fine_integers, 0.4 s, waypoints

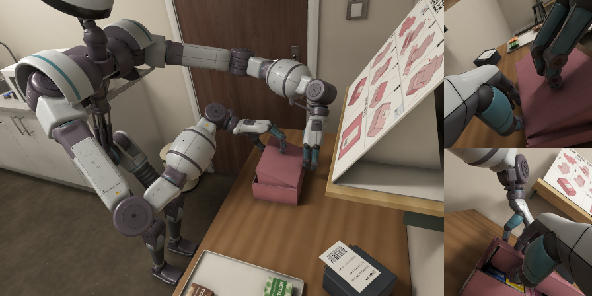R 684 89 946, 49 2 -87, 87 3 49, 42, tips 22 26 154, 30 88 154, 5 89 154. L 807 94 902, -8 -6 -99, -19 98 -5, 24, tips 21 -36 153, 30 -80 155, 6 -80 154. Base. Camera 937 -716 1576, -42 70 -58, 90 40 -16
68413,8897,94623,19057,19707,5138,4204,2199,2586,15359,2962,8800,15418,546,8859,15436,80653,9430,90246,2831,-30452,879,2400,2116,-3572,15301,2993,-8008,15479,600,-8017,15447,0,0,0

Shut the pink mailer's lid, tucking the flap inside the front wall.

67076,8829,94561,19082,19884,5093,4136,2210,2590,15383,2962,8773,15420,545,8762,15437,80689,9436,90189,2832,-30449,888,2457,2111,-3556,15307,3013,-8048,15500,601,-8021,15444,8,-2,0
